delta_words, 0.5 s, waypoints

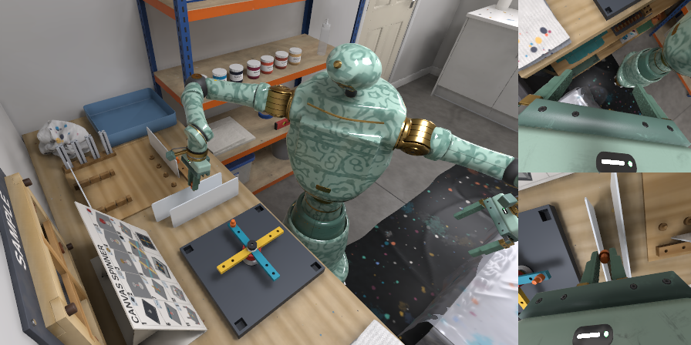R -196 781 761, -17 98 -11, -61 -2 79, 19. L 585 660 493, -55 83 8, 14 -1 99, 110. Base. Camera 934, 3 68 73, 100 -4 0

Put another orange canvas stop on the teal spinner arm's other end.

R right 116 up 7 near 155 tipaway 0 close 4 L right 0 tipaway 0 B500500500
